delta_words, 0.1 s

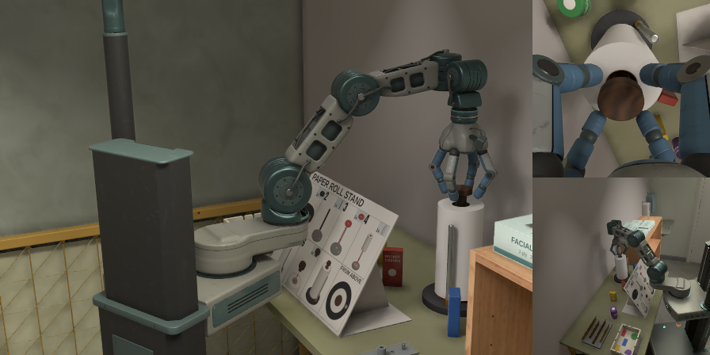R 433 526 1662, 1 100 0, -80 1 60, 58, tips 0 -39 156, 39 0 157, 0 38 157, -38 0 157. Base. Camera 808, -1 28 96, 100 3 0

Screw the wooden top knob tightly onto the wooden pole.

R right 1 ccw 9 open 4t500498500i501500500m500503500r497500500 B500500500
